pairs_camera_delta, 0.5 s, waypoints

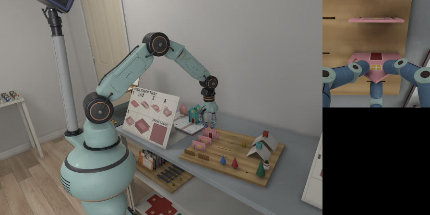R 271 99 1280, 11 92 38, -38 -31 87, 23, tips 0 -19 146, 17 9 146, -17 10 147. Base. Camera 701, -10 -92 -38

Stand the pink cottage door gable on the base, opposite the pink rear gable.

position x=+0 y=+0 z=+0 grip=-17 thumb thumb_x=+0 thumb_y=+9 thumb_z=+1 index index_x=-7 index_y=-4 index_z=+0 middle middle_x=+8 middle_y=-5 middle_z=+0 | base forward=+0 left=+0 turn_left=+0.0
